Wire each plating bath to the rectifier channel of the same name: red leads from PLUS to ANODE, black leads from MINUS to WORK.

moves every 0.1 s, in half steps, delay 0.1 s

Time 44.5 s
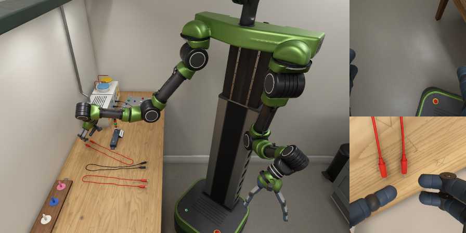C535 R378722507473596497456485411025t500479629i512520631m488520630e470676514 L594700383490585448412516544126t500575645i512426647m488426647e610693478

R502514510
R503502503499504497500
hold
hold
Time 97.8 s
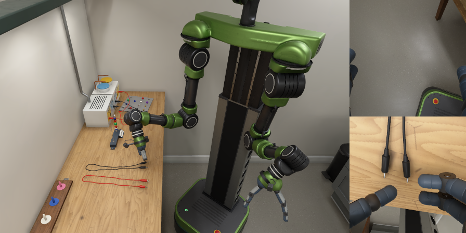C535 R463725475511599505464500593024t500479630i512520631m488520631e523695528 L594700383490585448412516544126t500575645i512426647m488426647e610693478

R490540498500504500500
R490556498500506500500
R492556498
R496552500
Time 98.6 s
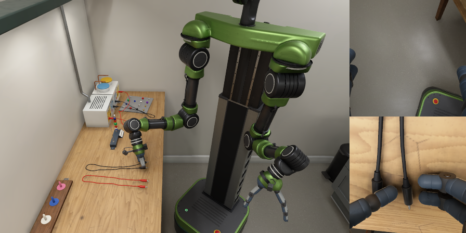C535 R461738474511599504466500594023t500480629i512520630m488520631e524695528 L594700383490585448411516544126t500575645i512426647m488426647e610693478

hold
Rt500499501
hold
Rt500504501i500496501m500495500
hold
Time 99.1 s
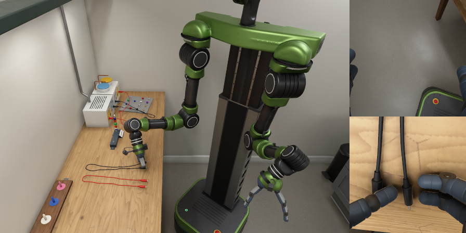C535 R461738474511599504467500594022t500480629i512519630m488519631e524695528 L594700383490585448411516544126t500575645i512426647m488426647e610693478

Ri500496501m500495500
Rt500504501i500496501m500495500
Rt500504501i500496501m500495500
Ri500496501m500495500
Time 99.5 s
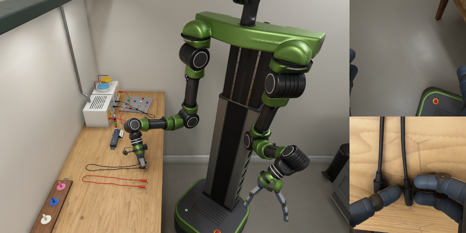C535 R461738474511599504467500594013t500484629i512515630m488514631e524695528 L594700383490585448411516544126t500575645i512426647m488426647e610693478

Rt500504501i500496501m500495500
Rt500504501i500496501m500495500
Rt500499501i500496501m500500499
Rt500499500i500500501m500499499
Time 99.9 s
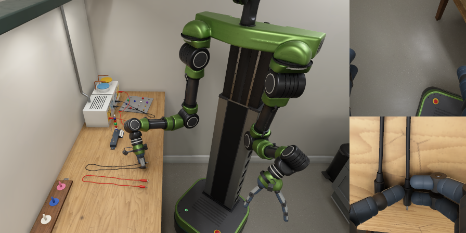C535 R461738474511599504467500594006t500488629i512511630m488510632e524695528 L594700383490585448411516544126t500575645i512426647m488426647e610693478

Rt500509494i500493496m500491495
Rt500519486i500487491m500484490
Rt500524479i500481487m500479485
Rt500520483i500483489m500481487
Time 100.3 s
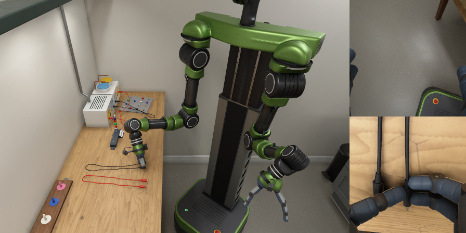C535 R461738475511599504467500594002t500490626i512509629m488509630e524695528 L594700383490585448412516544126t500575645i512426647m488426647e610693478

R504500502t500518487i500484491m500482488
R502492501i500484491m500481488
R502484501t500518486i500484490
R502476501
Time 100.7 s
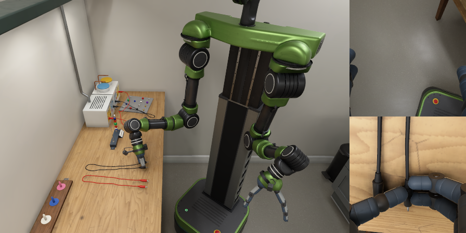C535 R461738475511599504467500594001t500491625i512509629m488509630e524695528 L594700383490585448412516544126t500575645i512426647m488426647e610694478

R502470501t500519485i500483489m500480487
R502466501
R502472501t500520484i500482488m500479486
R501482503
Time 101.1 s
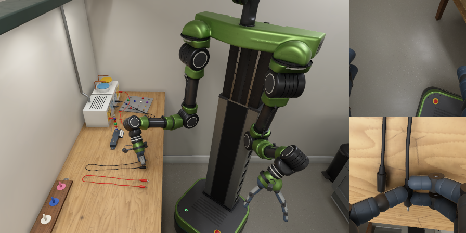C535 R461734474511599504467500594001t500491625i512509629m488509630e524695528 L594700383490585448412516544126t500575645i512426647m488426647e610693478

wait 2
R502498501
hold
R501498503499500502500
R498494514494494513500
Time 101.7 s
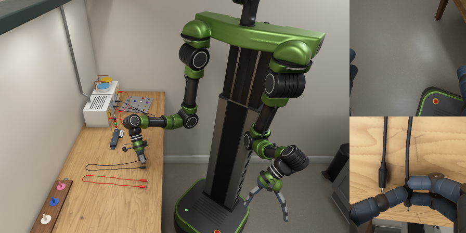C535 R461732475511599504467500594001t500491625i512509629m488509630e523695528 L594700383490585448412516544126t500575645i512426647m488426647e610693478

R494488532488486525500
R489480557482474544500
R486472579481462555500
R478464600486450560500
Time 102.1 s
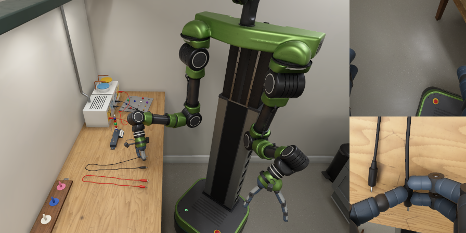C535 R459730482491600496455500590001t500491625i512509629m488509630e533695532 L594700383490585448412516544126t500575645i512426647m488426647e610693478

R472458615496444557500
R467456621510448555500
R466456623523456555500
R465460620536458556500
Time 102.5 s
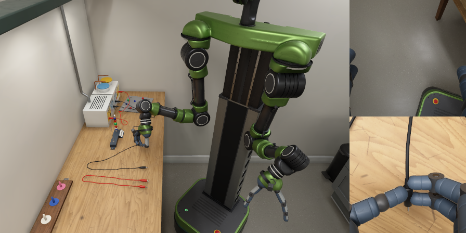C535 R454723498465593490436484575001t500491625i512509629m488509630e542694532 L594700383490585448411516544126t500575645i512426647m488426647e610693478

R467464617544454553500
R464470613551448547500
R462474608556444541500
R460482596560442532500
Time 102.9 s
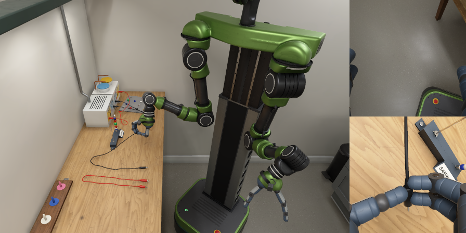C535 R447717518441580497429449548001t500491625i512509629m488509630e549693530 L594700383490585448411516544126t500575645i512426647m488426647e610693478

R464488585563440522500
R465492572565438512500
R469494563565438503500
R468496560566438495500
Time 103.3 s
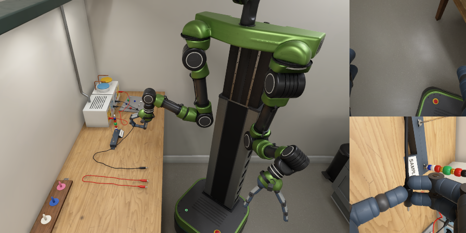C535 R441715531431572501428431502001t500491625i512509629m488509630e548693528 L594700383490585448412516544126t500575645i512426647m488426647e610693478

R463496562565438488500
R454496571565440479500
R445496583562442471500
R439498584552444462500
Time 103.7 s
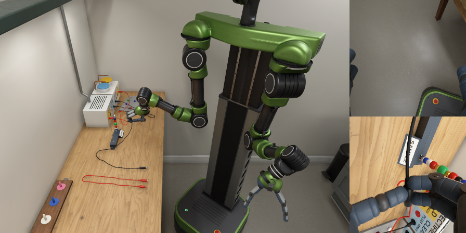C535 R435714542436577504431445453001t500491625i512509629m488509630e540694529 L594700383490585448412516544126t500575645i512426647m488426647e610693478

R438498582546444457500
R443500571540442455500
R448500560541438459500
R452502553539430467500
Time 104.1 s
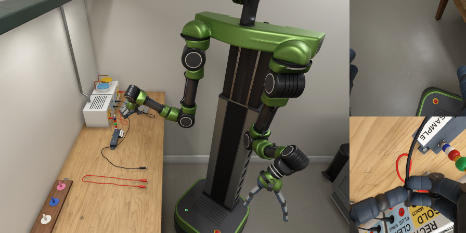C535 R425715555454588507443476421001t500491625i512509629m488509630e522695529 L594700383490585448412516544126t500575645i512426647m488426647e610693478

R451504550534424474500
R453506549517422473500
R454508547500424467500
R459510541482432459500
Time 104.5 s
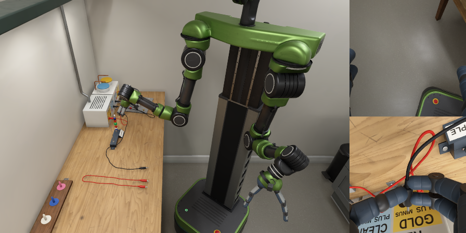C535 R417716563467594504480497402001t500491625i512509629m488509630e513694531 L594700383490585448412516544126t500575645i512426647m488426647e610693478

R466514537473444457500
R469520534475460464500
R472530533482476476500
R476538529
